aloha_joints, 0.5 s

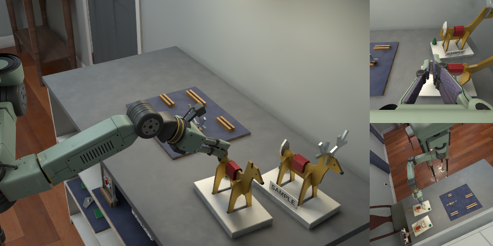R joints 109 86 -74 108 -90 51 0, 689 -400 975, 82 -2 -57, -2 -100 1, 5. Torso joints 614. Base. Camera 165 -1212 1677, 39 74 -55, 89 -46 1
[1.896, 1.493, -1.298, 1.883, -1.564, 0.892, -0.004, 0.04, 0.614, 0.000, 0.000, 0.000]

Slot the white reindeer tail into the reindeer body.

[1.897, 1.492, -1.299, 1.884, -1.566, 0.890, -0.004, 0.34, 0.614, 0.000, 0.000, 0.000]
